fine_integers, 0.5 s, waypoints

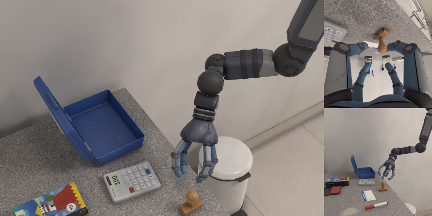R 373 -70 99, 61 34 -71, 16 83 54, 65, tips 0 -42 146, 39 0 146, 0 39 146, -39 0 146. Base. Camera 924 397 1100, -48 -50 -72, -72 69 0
37319,-7040,9885,4408,24294,6432,6521,0,-4247,14629,3907,0,14588,6,3874,14576,-3907,3,14588,0,0,0

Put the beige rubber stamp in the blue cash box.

38225,-5355,9771,4457,23812,8228,6737,0,-4168,14688,4160,0,14696,6,4210,14598,-4161,3,14697,0,7,-1
